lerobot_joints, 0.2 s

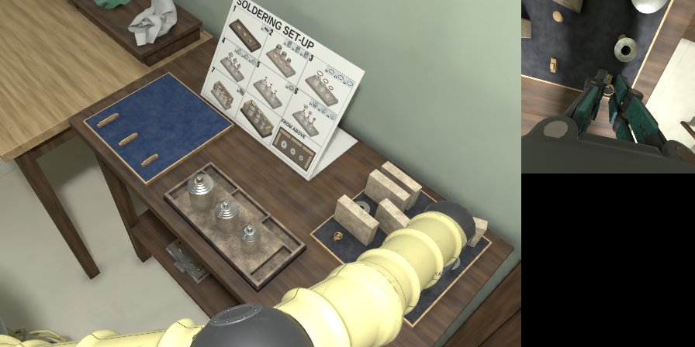R joints 146 47 -3 84 -43 -58 4, 712 -683 63, 0 0 -100, -19 -98 0, 15. Torso joints 505. Camera 199 -687 977, 49 36 -79, 60 -80 0
{"j1.pos": 146.3, "j2.pos": 47.4, "j3.pos": -2.7, "j4.pos": 84.3, "j5.pos": -43.3, "j6.pos": -58.3, "j7.pos": 4.0, "grip.pos": 13, "t1.pos": 505.2}

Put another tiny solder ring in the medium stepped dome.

{"j1.pos": 149.0, "j2.pos": 46.7, "j3.pos": -2.7, "j4.pos": 83.7, "j5.pos": -42.7, "j6.pos": -61.6, "j7.pos": 3.7, "grip.pos": 11, "t1.pos": 503.6}
